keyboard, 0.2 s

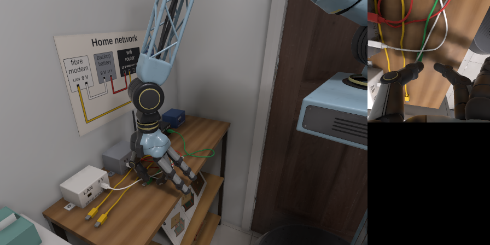R -110 444 534, -2 100 1, 95 2 -31, 23, tips 0 -24 176, 30 125 157, 0 22 178, -30 122 159. Camera 483, -1 43 90, 100 2 0

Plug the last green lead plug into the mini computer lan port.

> a11 w6
